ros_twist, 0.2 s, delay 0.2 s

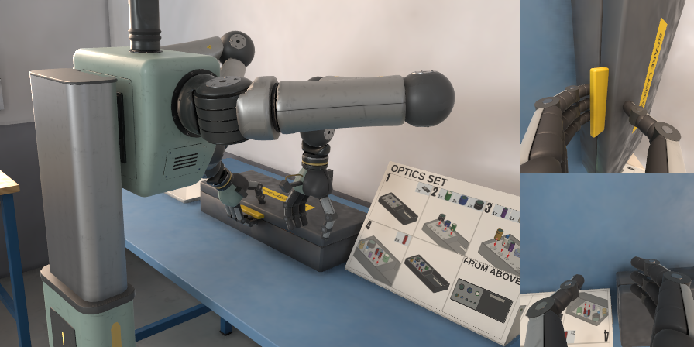R 332 -235 153, -1 0 -100, 6 100 0, 69, tips 0 -44 145, 23 43 147, 0 43 147, -23 43 147. L 420 46 91, 71 -6 -71, 70 -5 71, 44, tips 0 32 145, 23 -29 147, 0 -30 147, -23 -30 147. Base. Camera -569 -976 647, 67 68 -30, 72 -70 2

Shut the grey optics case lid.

right_twist: {linear: {x: 0.000, y: 0.000, z: 0.000}, angular: {x: 0.00, y: 0.00, z: 0.00}}
right_gripper: {position: 0.070}
right_thumb: {thumb_x: 0.000, thumb_y: 0.000, thumb_z: 0.000}
right_index: {index_x: 0.000, index_y: 0.000, index_z: 0.000}
right_middle: {middle_x: 0.000, middle_y: 0.000, middle_z: 0.000}
right_ring: {ring_x: 0.000, ring_y: 0.000, ring_z: 0.000}
left_twist: {linear: {x: 0.003, y: 0.000, z: -0.005}, angular: {x: 0.00, y: 0.00, z: 0.00}}
left_gripper: {position: 0.030}
left_thumb: {thumb_x: 0.000, thumb_y: 0.000, thumb_z: 0.000}
left_index: {index_x: 0.000, index_y: 0.000, index_z: 0.000}
left_middle: {middle_x: 0.000, middle_y: 0.000, middle_z: 0.000}
left_ring: {ring_x: 0.000, ring_y: 0.000, ring_z: 0.000}
cmd_vel: {linear: {x: 0.000, y: 0.000}, angular: {z: 0.00}}
